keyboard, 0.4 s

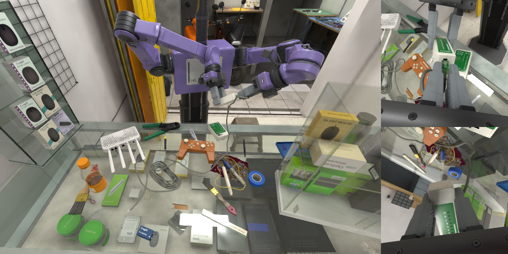R 120 409 608, 19 65 -73, 70 44 57, 31. L 194 346 561, -59 70 40, 78 37 50, 11. Base. Camera 1608, 0 67 74, 100 1 0

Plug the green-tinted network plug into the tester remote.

R> x30 L> w5 k3 q4 l1 x10
